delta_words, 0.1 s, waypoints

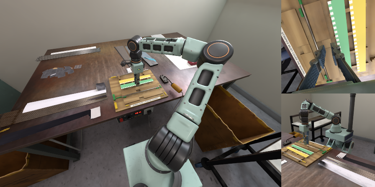R -28 487 515, 0 100 0, -34 0 94, 19. Base. Head -18 50. Camera 1369, 0 77 64, 100 0 0

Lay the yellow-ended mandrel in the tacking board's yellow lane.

R left 41 down 4 away 115 tipaway 0 B501500500 E503500
